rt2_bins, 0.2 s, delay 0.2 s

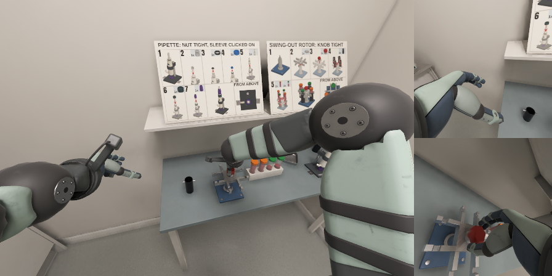R 524 -207 149, -1 0 -100, 85 -53 0, 43, tips 13 11 105, 20 67 106, 5 67 106, -9 34 56. L 425 134 342, 43 -48 -77, -74 -67 1, 72, tips 12 3 105, 20 -81 105, 5 -81 105, -8 -34 56. Base. Head -12 35. Camera 140 -17 611, 80 -17 -58, -21 -98 0

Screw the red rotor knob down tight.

0 129 128 127 128 128 213 118 128 128 128 128 128 128 128 128 128 128 128 128 128 128 128 128 128 128 28 128 128 128 128 128 128 128 128 128 128 128 128 128 128 128 128 128
